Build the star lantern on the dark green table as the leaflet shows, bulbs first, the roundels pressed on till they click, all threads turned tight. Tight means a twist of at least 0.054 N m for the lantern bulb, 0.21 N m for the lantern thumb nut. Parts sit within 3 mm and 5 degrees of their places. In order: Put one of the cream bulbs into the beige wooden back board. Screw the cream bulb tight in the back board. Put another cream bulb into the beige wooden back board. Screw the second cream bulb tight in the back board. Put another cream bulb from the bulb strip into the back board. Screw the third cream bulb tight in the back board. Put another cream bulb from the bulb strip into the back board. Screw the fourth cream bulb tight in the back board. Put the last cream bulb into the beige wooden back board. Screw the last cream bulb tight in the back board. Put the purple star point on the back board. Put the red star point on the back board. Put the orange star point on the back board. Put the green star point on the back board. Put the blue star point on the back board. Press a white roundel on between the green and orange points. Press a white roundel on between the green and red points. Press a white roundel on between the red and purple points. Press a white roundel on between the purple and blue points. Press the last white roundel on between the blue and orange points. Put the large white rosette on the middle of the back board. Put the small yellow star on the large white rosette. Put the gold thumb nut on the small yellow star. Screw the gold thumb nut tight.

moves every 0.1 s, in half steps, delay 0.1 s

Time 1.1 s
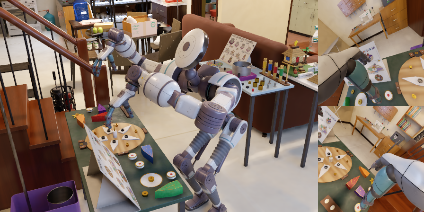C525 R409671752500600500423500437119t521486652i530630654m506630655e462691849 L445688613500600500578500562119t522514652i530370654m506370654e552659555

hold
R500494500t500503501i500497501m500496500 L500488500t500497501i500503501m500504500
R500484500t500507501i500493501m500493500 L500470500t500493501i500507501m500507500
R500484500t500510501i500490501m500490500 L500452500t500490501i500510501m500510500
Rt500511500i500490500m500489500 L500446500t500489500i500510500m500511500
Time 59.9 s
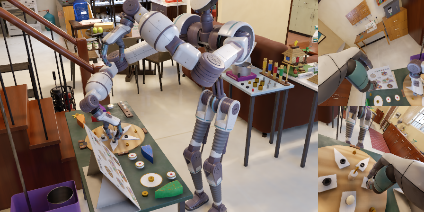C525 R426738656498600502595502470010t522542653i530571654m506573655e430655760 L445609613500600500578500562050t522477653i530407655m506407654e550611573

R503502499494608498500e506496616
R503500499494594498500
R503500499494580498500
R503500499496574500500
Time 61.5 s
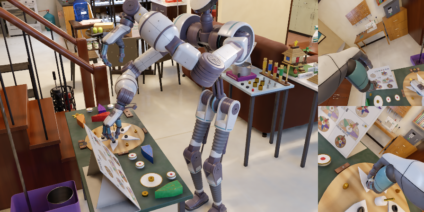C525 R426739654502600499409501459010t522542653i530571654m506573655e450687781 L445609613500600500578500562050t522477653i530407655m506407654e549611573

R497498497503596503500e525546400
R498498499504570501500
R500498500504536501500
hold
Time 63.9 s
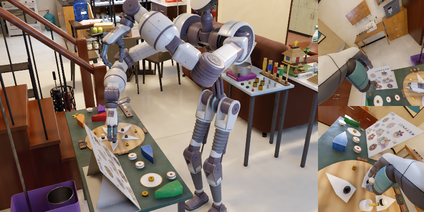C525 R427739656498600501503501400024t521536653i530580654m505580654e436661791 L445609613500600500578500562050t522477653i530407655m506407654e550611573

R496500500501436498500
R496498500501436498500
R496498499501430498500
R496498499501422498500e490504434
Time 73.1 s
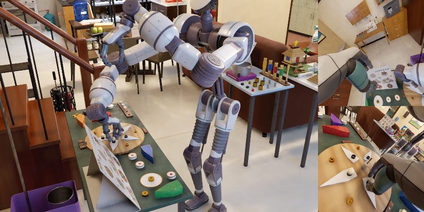C525 R425739655500600500561500579022t522537653i530579655m506580655e432651732 L445609613500600500578500562050t522477653i530407655m506407654e549611573

Rt500504501i500494500m500494500
R500500500500502500500t500505500i500494500
R498500499500504500500t500506500i500494500m500494500e500494500
R498500499500506500500t500506500i500499500m500497500e499494502
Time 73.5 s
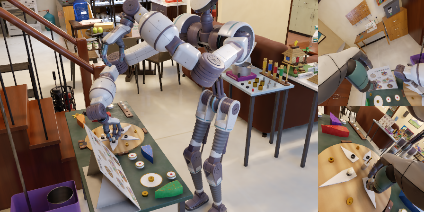C525 R425739655500600500563500578013t522541654i530574655m505575655e432651732 L445609613500600500578500562050t522477653i530407655m506407654e549611573

R500500500500516500500t500503499i500497499m500498499e499500508
R501502503500530500500t500507498i500494498m501497498
R499500502500552500500t501511496i499491497m501496498
R500500504498572499500t501512496
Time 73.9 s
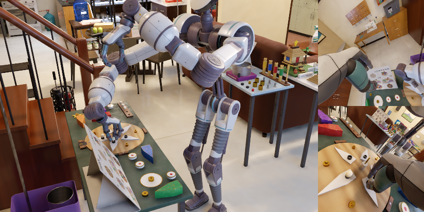C525 R425739655499600501579500562011t521542654i530573655m506574655e431652735 L445609613500600500578500562050t522477653i530407655m506407654e549611573

R500500504498592499500t501511496i499493497e493516572
R502500505498608499500t502511496m500496498
R502500505496614499500e495514614
R502500505496614499500t502512497
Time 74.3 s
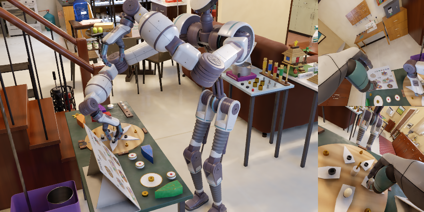C525 R425740656499600501600501492011t521542653i530572654m506573654e430656753 L445609613500600500578500562050t522477653i530407655m506407654e550611573

R503500503496614499500e502504626
R503500503496610499500
R503500503494596498500
R504500501494580500500e508488583
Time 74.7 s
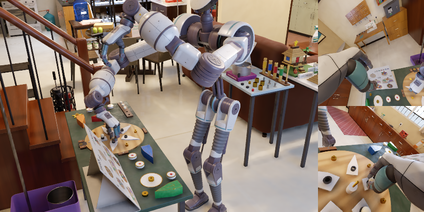C525 R426740656500600502564501423011t521543653i530573654m506574654e431656776 L445609613500600500578500562050t522477653i530407655m506407654e550611573

R504500501496572500500
R504500501496568500500
R504500500496566500500e517518550
R503498499498564499500e532550545
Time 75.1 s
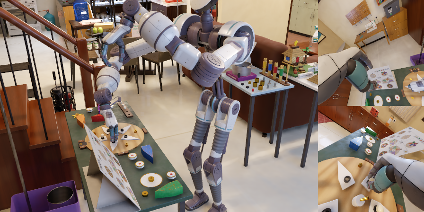C525 R426740656500600501518501402011t521543653i530573654m506575654e433655787 L445609613500600500578500562050t522477653i530407655m506407654e550611573

R503498499498564499500e539568537
R503498499499564502500
R503498499499566504500
R501498498499566504500
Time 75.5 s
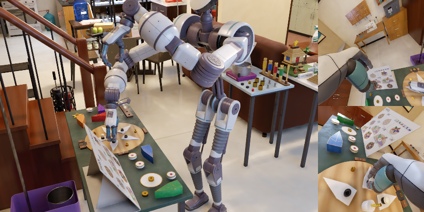C525 R427740656501600501470501404011t521543653i530573654m506575655e440667792 L445609613500600500578500562050t522477653i530407655m506407654e549611573

R499498497499574502500
R499498497499584502500
R499498497501596503500
R499498497501606503500e539578423
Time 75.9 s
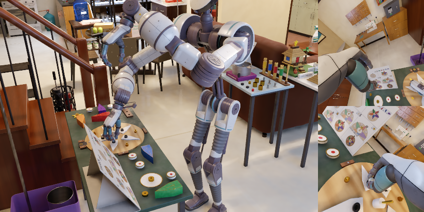C525 R427740655502600500421501439011t522543653i530573654m506575655e447681787 L445609613500600500578500562050t522477653i530407655m506407654e549611573

R499498497501608503500
R499498497503598503500e525550400
R500498500504578501500
R498498499504542501500
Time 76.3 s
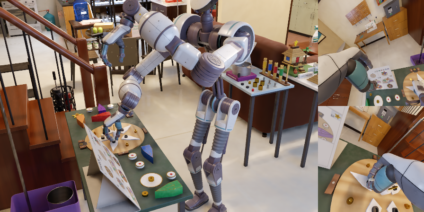C525 R426740654501600498400501504011t522543653i530573654m506574654e453692769 L445609613500600500578500562050t522477653i530407655m506407654e550611573

hold
R500496500503502503500
hold
Rt502510497
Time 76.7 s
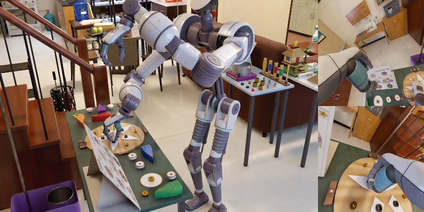C525 R426740654500600500401500510011t522543653i530573654m506574654e454694766 L445609613500600500578500562050t522477653i530407655m506407654e550611573

R499498502t502507498i500494499m500496499
hold
R499496502m500497499
R499496502t501508498
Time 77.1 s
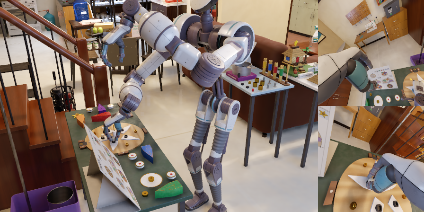C525 R426740654500600500401500510011t523542653i530573655m506574655e454694766 L445609613500600500578500562050t522477653i530407655m506407654e550611573

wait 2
Rt500506498i500496498m500498499
R501496503500498500500t500502500i500499500m500499500
Rt500499500i500501500m500501500
R501498503500494500500
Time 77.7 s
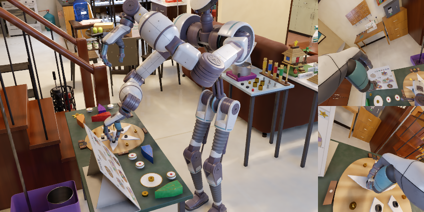C525 R426740655500600500400500509013t523541654i531574655m505574655e454693767 L445609613500600500578500562050t522477653i530407655m506407654e550611573

R502500501500482500500t500499500i500501500m500502500
R502500501500468500500i500501500m500502500e482478534
R501500503500444500500t500496500i500504500m500504500
R501500503500422500500t499496499i499507499m500505500
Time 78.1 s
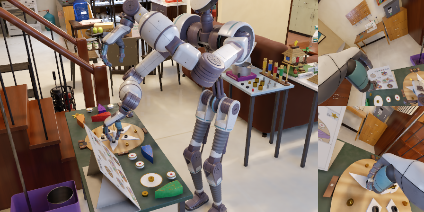C525 R426740655499600501401499485017t523539654i531576655m505576655e450689774 L445609613500600500578500562050t522477653i530407655m506407654e549611573

R503500503499402497500i499505499e466432592
R504500506499394497500t499499500
R502498507496400499500i500499500
R500500504497412497500i500499500e471428547
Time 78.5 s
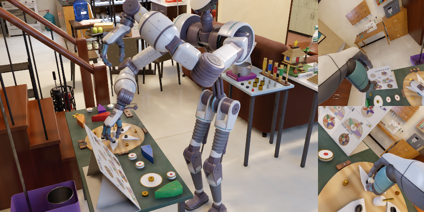C525 R427740656499600502436501423024t522536653i530580654m505580655e443675790 L445609613500600500578500562050t522477653i530407655m506407654e549611573

R499500502497420497500
R497500501497426497500
R499502504499432497500
R497498501499434497500e465440484
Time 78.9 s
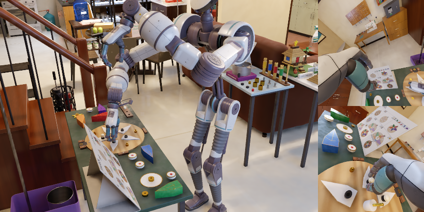C525 R427740656499600501486501401024t522536654i530580654m505580655e438663792 L445609613500600500578500562050t522477653i530407655m506407654e550611573

R497498501499434497500e460430471
R495500502499436497500e471448465
R496500500501438498500
R496498500501436498500
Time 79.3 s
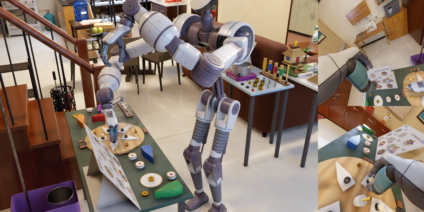C525 R426739656498600500533501406024t522536654i530580654m505580655e432653785 L445608613500600500578500562050t522477653i530407655m506407654e550611574

R499502502501428496500
R498500499501420496500
R497500497503410499500e490508410
R497502497502398501500
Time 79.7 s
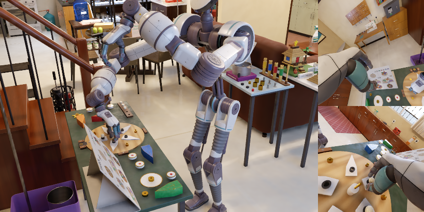C525 R425739657499600499580500440024t522536654i530580654m505580655e431656772 L445609613500600500578500562050t522477653i530407655m506407654e550611573

R497500497504390500500e494496375
R498498495504388500500
R498496495504386501500e502482376
R500500496506386502500
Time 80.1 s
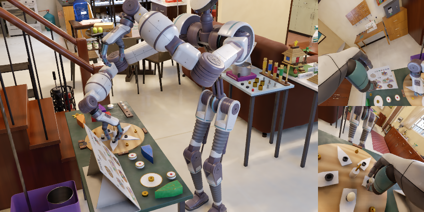C525 R425739656500600498598500517024t522536654i530580654m505580655e430655748 L445609613500600500578500562050t522477653i530407655m506407654e549611573

R498498493506396502500
R500500494504412501500e506478429
R499500497503434503500
R498498499503460503500
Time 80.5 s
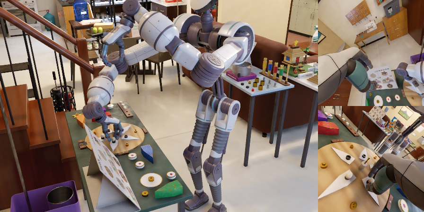C525 R424739655500600499568501573024t522536654i530580654m505580655e431650734 L445609613500600500578500562050t522477653i530407655m506407654e550611573

R503500499504482501500
R500500500502494501500
hold
R500500500
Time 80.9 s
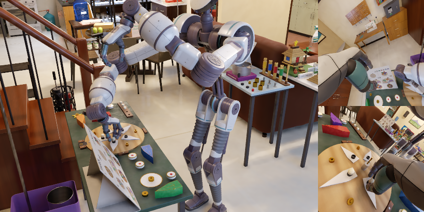C525 R424739655500600500561500579024t522536654i530580654m505580655e431650732 L445609613500600500578500562050t522477653i530407655m506407654e550611573

hold
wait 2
R501502498
hold
R501502498
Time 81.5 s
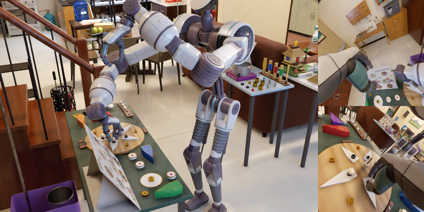C525 R425739655500600500562500579024t522536654i530580654m505580655e431650732 L445609613500600500578500562050t522477653i530407655m506407654e550611573

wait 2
Rt500503500i500499500m500498500
R501500498500502500500t500506500i500496500m500494500
Ri500496500
R500500500500506500500t500506500i500496500m500494500
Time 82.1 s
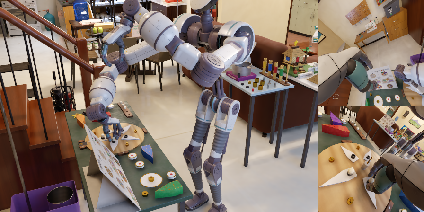C525 R425739655500600500562500578017t522540654i530578654m505577655e432650732 L445609613500600500578500562050t522477653i530407655m506407654e550611573

R499500502500516500500t500505499i500495500m500499499
R499502502500530500500t500502499i500499500m500498499
R501502503500552500500t500505498i500498499m501497499
R501502503500574500500t501508497i500496498m501496498e494514547
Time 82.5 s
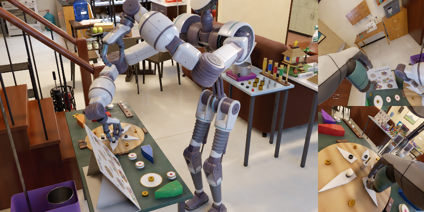C525 R425739655500600500574500567013t521542653i530575655m505575655e431652735 L445609613500600500578500562050t522477653i530407655m506407654e550611573

R500502504498592499500t501509497
R502502505496606499500t501510497i500495498m500496498e492516596
R502500505496614499500t501511497i500495498
R502500505496616499500i500495498e498512624
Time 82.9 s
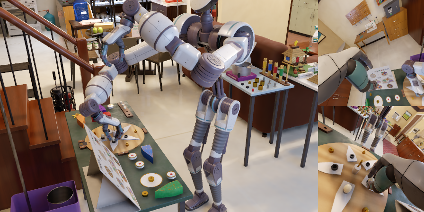C525 R425740656499600501600501502011t522543653i530575654m506574654e430655753 L445609613500600500578500562050t522477653i530407655m506407654e550611573

R503502503496612499500
R504500501496608499500i499494499e506498621
R504500501494596498500
R504500501494582500500
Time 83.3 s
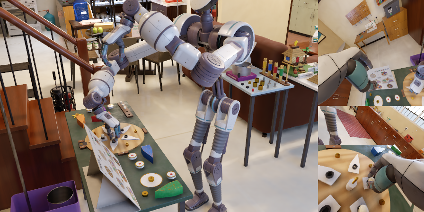C525 R426740656499600502570502429011t522544653i530575654m506575654e431655776 L445609613500600500578500562050t522477653i530407655m506407654e550611573

R504500500496572500500e505482564
R503500499496568500500
R503500499496564500500e511502543
R504500500497560501500e523534539
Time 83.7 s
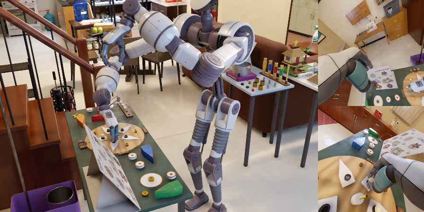C525 R426740656500600501524501403011t522544653i530575654m506575654e432653787 L445609613500600500578500562050t522477653i530407655m506407654e550611573

R505500498498558499500e535562536
R503500497497562501500e540572529
R501500498499564502500
R501498498499566502500
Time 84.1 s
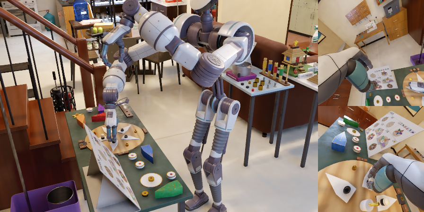C525 R427740656501600501479501402011t521544653i530575654m505575654e439666792 L445609613500600500578500562050t522477653i530407655m506407654e550611573

R501500496499572502500
R501500496499582502500
R501498496501592503500
R500500496501604503500e536576426
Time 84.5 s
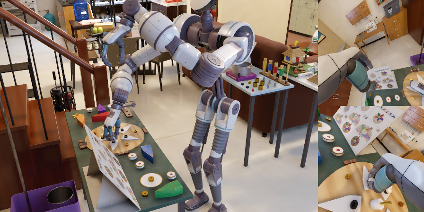C525 R427740655502600499430501429011t521544653i530575654m505575654e446679788 L445609613500600500578500562050t522477653i530407655m506407654e550611573

R498500495503610503500
R498498495503600503500e529558400
R499498497503582503500e519538409
R501498498504550501500
